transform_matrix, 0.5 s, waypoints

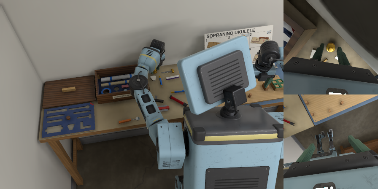R 322 -174 272, 0 0 -100, 0 -100 0, 110. L 690 266 22, 7 6 -100, 61 -79 0, 43. Base. Camera -424 351 1183, 62 0 -79, -3 -100 -3
right matrix: 1.000 -0.001 0.001 0.322 -0.001 -1.000 0.000 -0.174 0.001 0.000 -1.000 0.272; gripper: 0.110
left matrix: 0.787 0.614 0.068 0.690 0.611 -0.790 0.055 0.266 0.087 -0.002 -0.996 0.022; gripper: 0.043
base: 0.000 0.000 0.000

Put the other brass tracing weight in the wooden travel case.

left matrix: 0.787 0.613 0.069 0.689 0.611 -0.790 0.055 0.265 0.088 -0.001 -0.996 0.034; gripper: 0.025
base: 0.000 0.000 0.001
